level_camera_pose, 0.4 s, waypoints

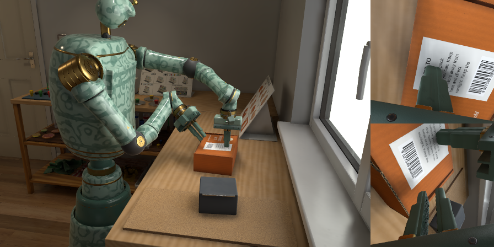R 72 480 1237, 63 61 -49, 62 -77 -16, 11. L 179 516 1245, 0 100 0, -97 0 24, 0. Base. Camera 610, 0 32 95, 100 -1 0
R518620559563561451562423484011 L545629561500600500403500524000 B500500500

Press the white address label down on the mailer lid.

R518617536563560451562423484011 L543627562500600500403500524000
